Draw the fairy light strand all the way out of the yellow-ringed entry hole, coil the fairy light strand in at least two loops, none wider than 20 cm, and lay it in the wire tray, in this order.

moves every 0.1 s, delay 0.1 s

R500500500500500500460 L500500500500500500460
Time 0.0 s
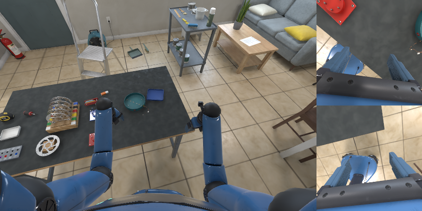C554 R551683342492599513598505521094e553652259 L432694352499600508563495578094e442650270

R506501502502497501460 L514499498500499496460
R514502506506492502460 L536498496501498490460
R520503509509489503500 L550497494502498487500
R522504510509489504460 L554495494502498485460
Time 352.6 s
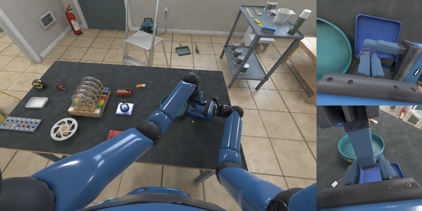C553 R550669376418536545540481590046e567644276 L553667374528596508587478456006e489615305

L500500499
hold
hold
hold
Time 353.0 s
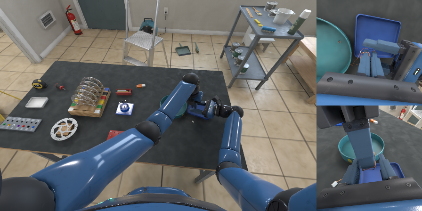C553 R550669376418536545540481590046e567644276 L553667374528596508587478456006e489615305

hold
hold
hold
hold
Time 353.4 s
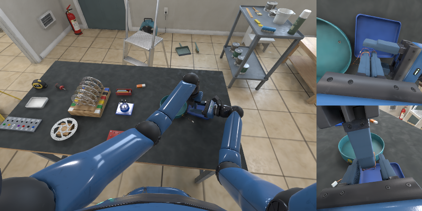C553 R550669376418536545540481590046e567644276 L553667374528596508587478456006e489615305

hold
hold
hold
hold
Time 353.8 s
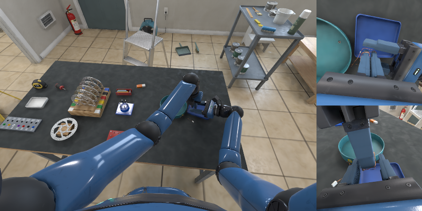C553 R550669376418536545540481590046e567644276 L553667374528596508587478456006e489615305

hold
hold
hold
hold
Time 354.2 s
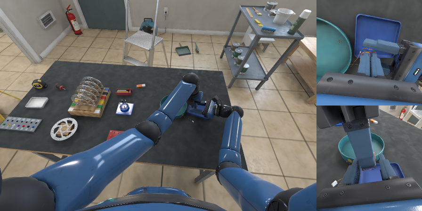C553 R550669376418536545540481590046e567644276 L553667374528596508587478456006e489615305

hold
hold
hold
hold
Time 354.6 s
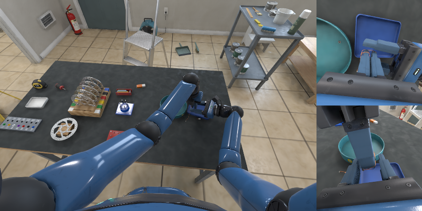C553 R550669376418536545540481590046e567644276 L553667374528596508587478456007e489615305

hold
hold
hold
R500499500500500500497
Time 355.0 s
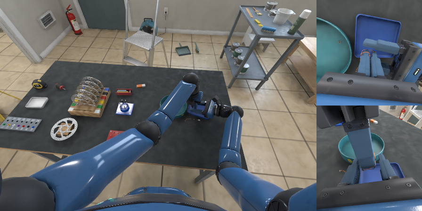C553 R550669376418536545540481590046e567644276 L553667374528596508587478456007e489615305

hold
hold
R500500499500500500497
hold
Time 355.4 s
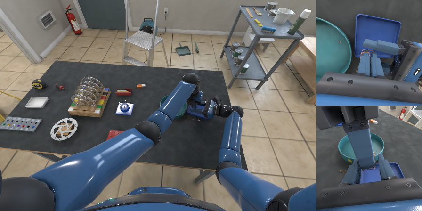C553 R550669376418536545540481590040e567644276 L553667374528596508587478456007e489615305

R500500500500500500497
hold
R500499500500500500497
hold
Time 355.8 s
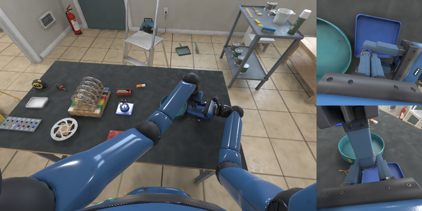C553 R550669376418536545540481590034e567644276 L553667374528596508587478456007e489615305

R500500500500500500497
hold
hold
R500499500
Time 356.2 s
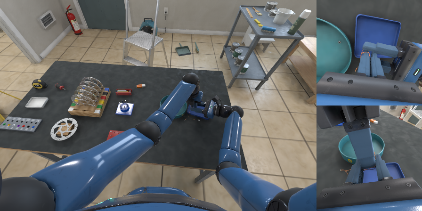C553 R550669376418536544540481590032e568644276 L553667374528596508587478456007e489615305

hold
hold
hold
L500500500
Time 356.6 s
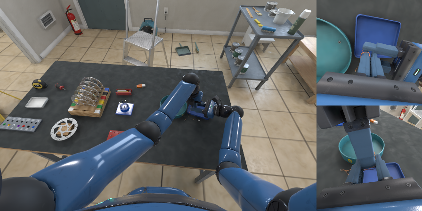C553 R550669376418536544540481590032e567644276 L553667374528596508587478456007e489615305

hold
R500500500500500500497
R500500500500500500508
hold
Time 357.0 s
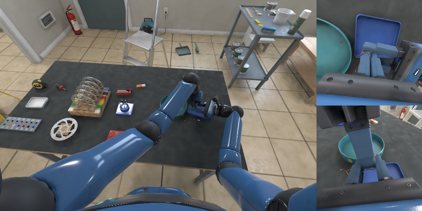C553 R550669376418536544540481590032e567644276 L553667374528596508587478456007e489615305

hold
hold
hold
hold
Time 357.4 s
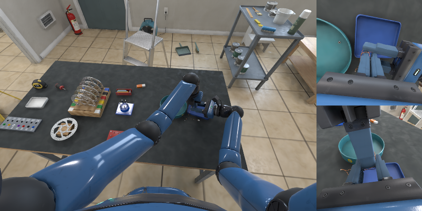C553 R550669376418536544540481590031e567644276 L553667374528596508587478456007e489615305

hold
hold
hold
hold
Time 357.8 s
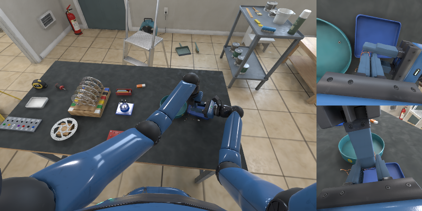C553 R550669376418536544540481590031e567644276 L553667374528596508587478456007e489615305

hold
hold
hold
hold
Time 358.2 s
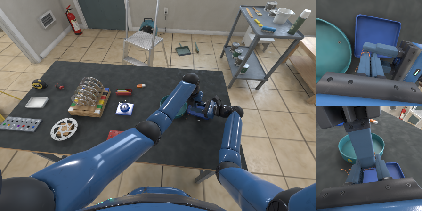C553 R550669376418536544540481590031e567644276 L553667374528596508587478456007e489615305

hold
hold
hold
hold
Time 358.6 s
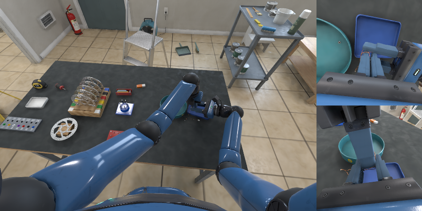C553 R550669376418536544540481590031e567644276 L553667374528596508587478456007e489615305

hold
hold
hold
hold
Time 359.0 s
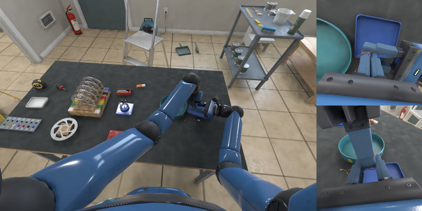C553 R550669376418536544540481590031e567644276 L553667374528596508587478456007e489615305

hold
hold
hold
hold
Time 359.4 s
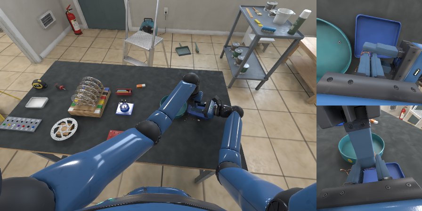C553 R550669376418536544540481590031e567644276 L553667374528596508587478456007e489615305

hold
hold
hold
hold
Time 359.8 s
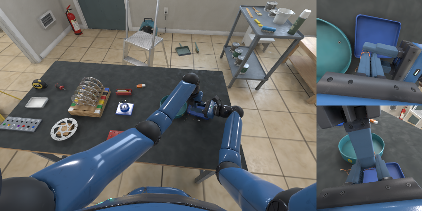C553 R550669376418536544540481590031e567644276 L553667374528596508587478456007e489615305

hold
hold
hold
hold
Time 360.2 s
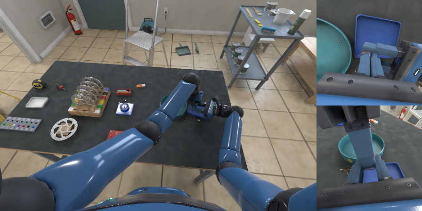C553 R550669376418536544540481590031e567644276 L553667374528596508587478456007e489615305

hold
hold
hold
hold
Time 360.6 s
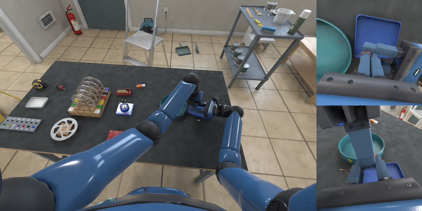C553 R550669376418536544540481590031e567644276 L553667374528596508587478456007e489615305

hold
hold
hold
hold
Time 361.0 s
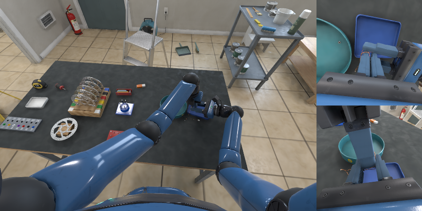C553 R550669376418536544540481590031e567644276 L553667374528596508587478456007e489615305

hold
hold
hold
hold
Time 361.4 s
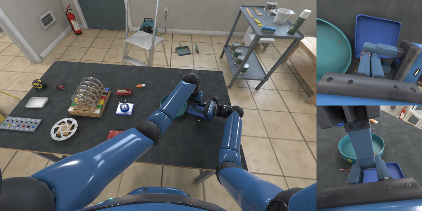C553 R550669376418536544540481590031e567644276 L553667374528596508587478456007e489615305

hold
hold
hold
hold
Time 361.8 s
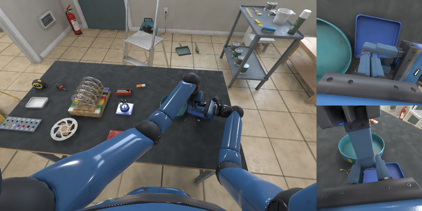C553 R550669376418536544540481590031e567644276 L553667374528596508587478456007e489615305

hold
hold
hold
hold
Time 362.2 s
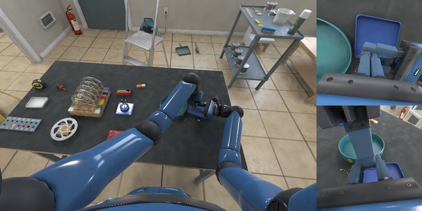C553 R550669376418536544540481590031e567644276 L553667374528596508587478456007e489615305

hold
hold
hold
hold
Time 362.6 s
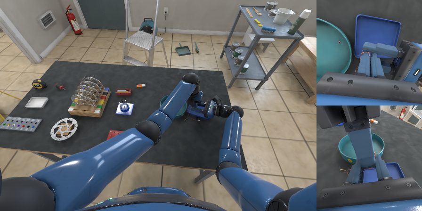C553 R550669376418536544540481590031e567644276 L553667374528596508587478456007e489615305

hold
hold
hold
hold
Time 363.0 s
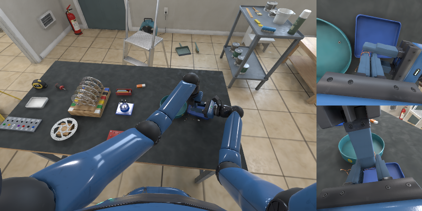C553 R550669376418536544540481590031e567644276 L553667374528596508587478456007e489615305

hold
hold
hold
hold
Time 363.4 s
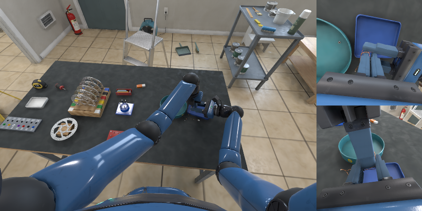C553 R550669376418536544540481590031e567644276 L553667374528596508587478456007e489615305

hold
hold
hold
hold
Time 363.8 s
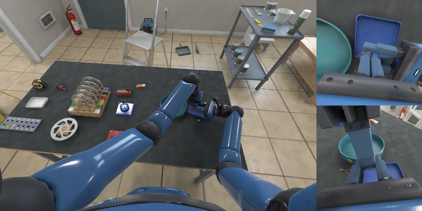C553 R550669376418536544540481590031e567644276 L553667374528596508587478456007e489615305

hold
hold
hold
hold
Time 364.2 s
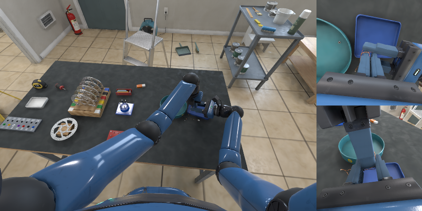C553 R550669376418536544540481590031e567644276 L553667374528596508587478456007e489615305

hold
hold
hold
hold
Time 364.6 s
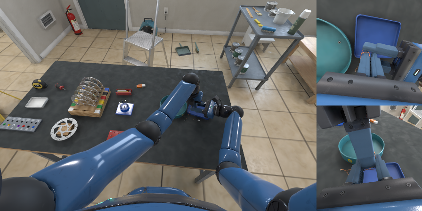C553 R550669376418536544540481590031e567644276 L553667374528596508587478456007e489615305

hold
hold
hold
hold
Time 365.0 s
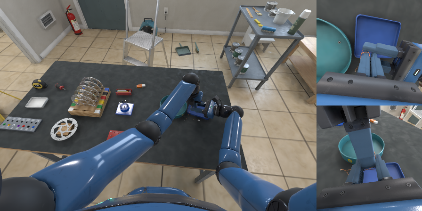C553 R550669376418536544540481590031e567644276 L553667374528596508587478456007e489615305

hold
hold
hold
hold
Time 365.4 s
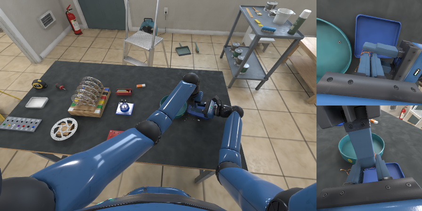C553 R550669376418536544540481590031e567644276 L553667374528596508587478456007e489615305

hold
hold
hold
hold
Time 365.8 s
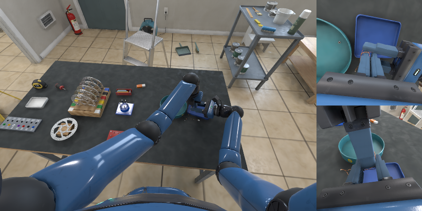C553 R550669376418536544540481590031e567644276 L553667374528596508587478456007e489615305

hold
hold
hold
hold
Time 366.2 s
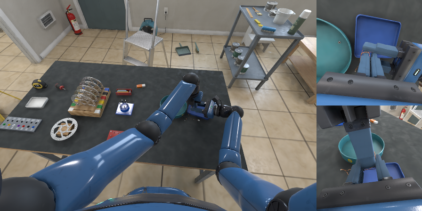C553 R550669376418536544540481590031e567644276 L553667374528596508587478456007e489615305

hold
hold
hold
hold
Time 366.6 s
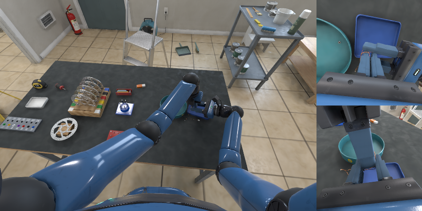C553 R550669376418536544540481590031e567644276 L553667374528596508587478456007e489615305

hold
hold
hold
L500499499500500500495
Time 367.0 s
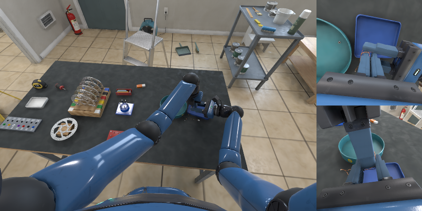C553 R550669376418536544540481590031e567644276 L553667374528596508587478456007e489615305

hold
hold
hold
hold
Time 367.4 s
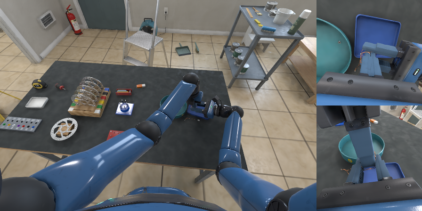C553 R550669376418536544540481590031e567644276 L553667374528596508587478456001e489615305

hold
hold
hold
hold
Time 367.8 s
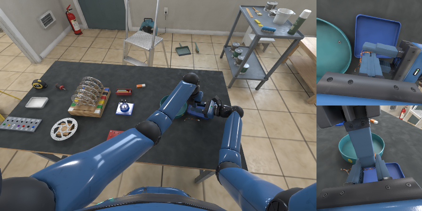C553 R550669376418536544540481590031e567644276 L553666374528596508587478456002e489615305

hold
hold
hold
hold
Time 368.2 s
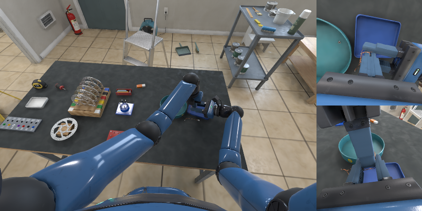C553 R550669376418536544540481590031e567644276 L553666374528596508587478456002e489615305

hold
hold
hold
hold
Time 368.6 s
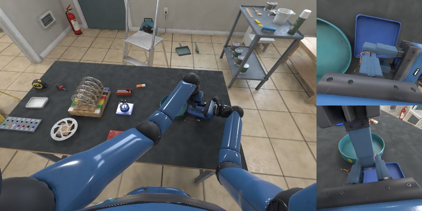C553 R550669376418536544540481590031e567644276 L553667374528596508587478456002e489615305

hold
hold
hold
hold
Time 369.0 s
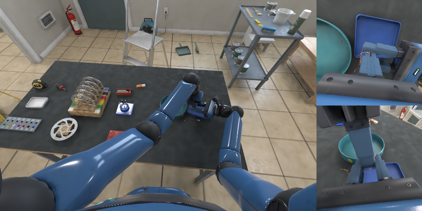C553 R550669376418536544540481590031e567644276 L553666374528596508587478456002e489615305

hold
hold
hold
hold
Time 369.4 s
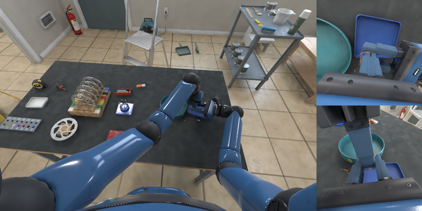C553 R550669376418536544540481590031e567644276 L553666374528596508587478456002e489615305

hold
hold
hold
hold
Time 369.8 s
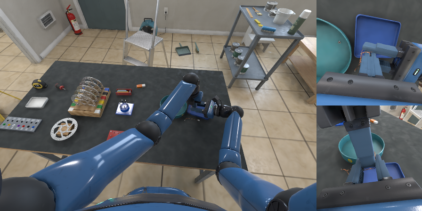C553 R550669376418536544540481590031e567644276 L553666374528596508587478456002e489615305

hold
hold
R500498500 L499498500
R500492500e500492500 L499493500e500492500
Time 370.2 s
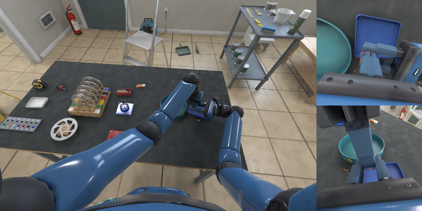C553 R550669376418536544540481590031e567644276 L553666374528596508587478456002e489615305

R500485500e500484501 L500486500e500484500
R500478500e500480501 L500479499e500480500
R500473499e500480500 L499474499e500480500
R500475500e500480500 L500476499e500479500
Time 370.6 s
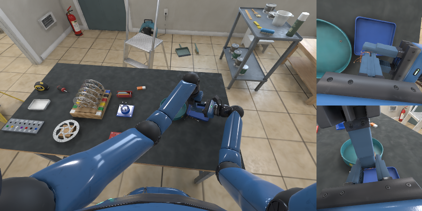C554 R551671377418536545540481590031e568648277 L554668375528596508587478456002e490619306

R500479500e500480501 L500479500e500479500
R500481500e500480500 L500481500e500480500
R500480500e500480500 L500481500e500480500
R500480500e500480500 L500481499e500480500
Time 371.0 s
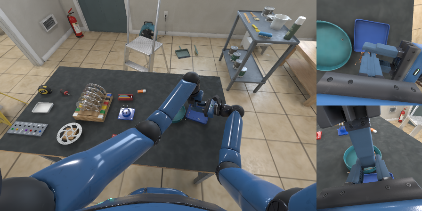C554 R549672377418536545540481589031e567649277 L553670375528596508587478456002e489620306

R500479500e500480500 L499480499e500480500
R500483500e500480500 L499484499e500480500
R500490500e500483501 L500491499e500484500
hold
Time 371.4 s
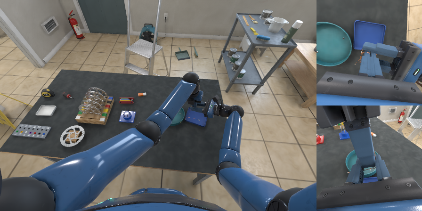C554 R553668376418536545540481589031e571644276 L557666374528596508587478456002e492615305

L500500500
hold
hold
hold
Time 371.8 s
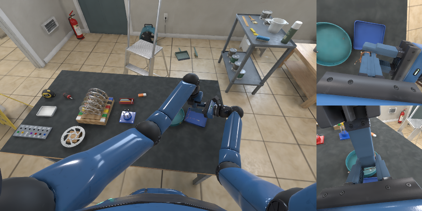C553 R549669376418536545541481589031e566643276 L552666374528596508587478456002e488614305

hold
hold
R500499500
hold
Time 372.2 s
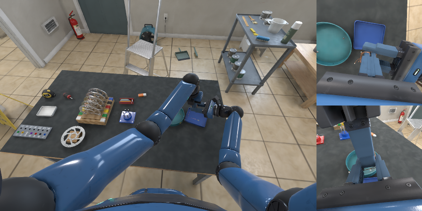C553 R549669376418536545541481589031e566643276 L552666374528596508587478456002e488614305

hold
hold
hold
hold
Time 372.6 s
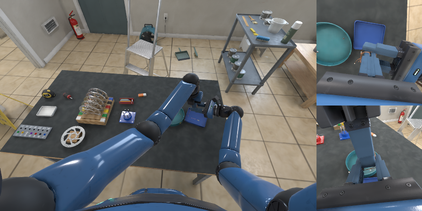C553 R549669376418536545541481589031e566643276 L552666374528596508587478456002e488614305

hold
hold
hold
hold
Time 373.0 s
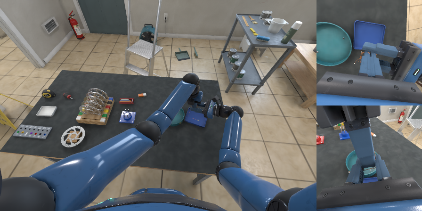C553 R549669376418536545541481589031e566643276 L552666374528596508587478456002e488614305

hold
hold
hold
hold
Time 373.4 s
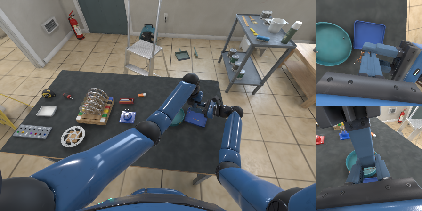C553 R549669376418536545541481589031e566643276 L552666374528596508587478456002e488614305

hold
hold
hold
hold
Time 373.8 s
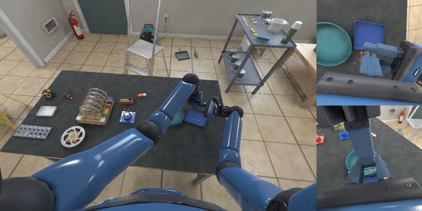C553 R549669376418536545541481589031e566643276 L552666374528596508587478456002e488614305

hold
hold
hold
hold
